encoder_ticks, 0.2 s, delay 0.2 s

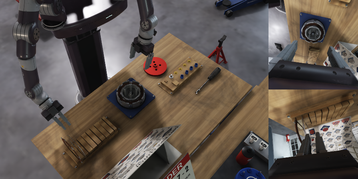R joints 46 37 79 44 -80 -44 35, 469 -388 992, 74 22 -64, -18 98 12, 18. L joints -9 17 44 91 35 26 -102, 426 73 1110, 5 -27 -96, 98 19 0, 94. Torso joints 929. Base. Camera 1175 -439 2173, -48 30 -82, 56 83 -2
2567,2469,2946,2554,1143,1549,2441,18,1947,2240,2553,3087,2448,2348,890,94,929,0,0,2048

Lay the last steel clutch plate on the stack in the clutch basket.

2563,2479,2947,2514,1183,1575,2380,18,1947,2240,2553,3087,2447,2349,890,94,929,0,0,2048
